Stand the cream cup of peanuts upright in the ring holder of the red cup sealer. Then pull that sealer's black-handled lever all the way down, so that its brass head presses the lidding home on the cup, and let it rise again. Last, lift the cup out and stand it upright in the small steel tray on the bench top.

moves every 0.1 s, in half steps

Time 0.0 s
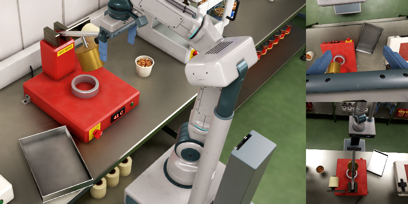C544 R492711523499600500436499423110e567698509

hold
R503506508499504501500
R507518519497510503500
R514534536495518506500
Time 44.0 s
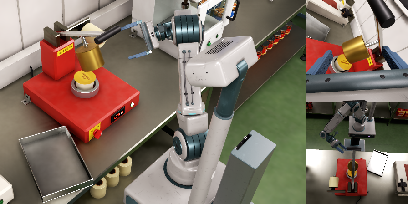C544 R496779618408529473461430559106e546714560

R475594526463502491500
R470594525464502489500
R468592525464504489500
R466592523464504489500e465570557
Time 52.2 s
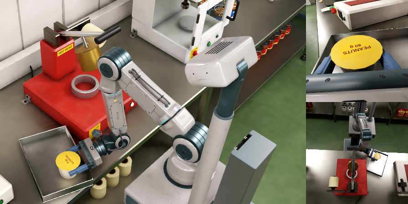C544 R449857524414524454453500588083e490756560

R500500500
hold
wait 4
R500500500500500500527
hold
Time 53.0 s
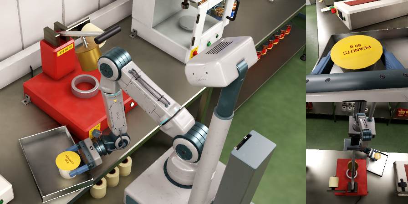C544 R449857524414524454453500588106e490756560

hold
hold
hold
R504490501
R509476505
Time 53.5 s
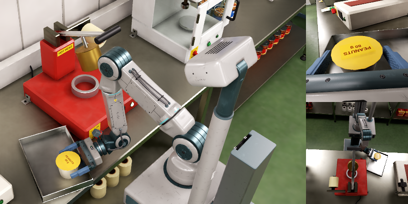C544 R450856524414524454453500588110e491755560

R515454508
R516432509
R515414508
R512404505
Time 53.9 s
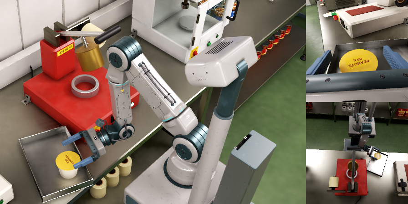C544 R453841526414524455453500588110e498741558

R509406502
R507414501
R504430501
R503450503
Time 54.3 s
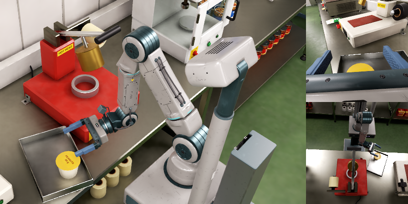C544 R454825527414524455453500588110e511724550

R501472501
hold
hold
hold
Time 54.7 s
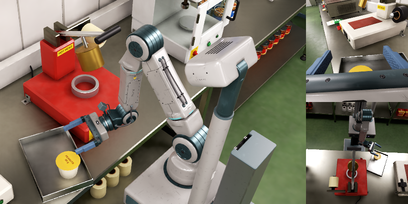C544 R454822527414524455453500588110e514721548

hold
R500498500
hold
hold
hold
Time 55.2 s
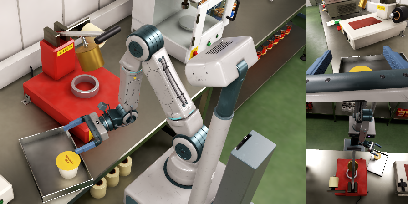C544 R454822527414524455453500588110e514720548

hold
hold
hold
hold
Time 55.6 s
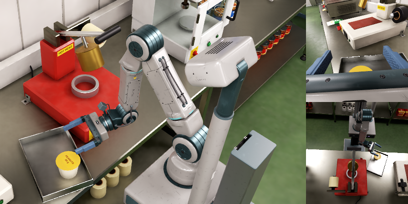C544 R454822527414524455453500588110e514720548

hold
hold
hold
hold
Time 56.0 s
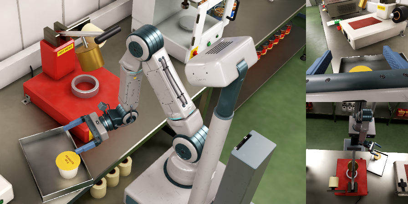C544 R454822527414524455453500588110e514720548

done
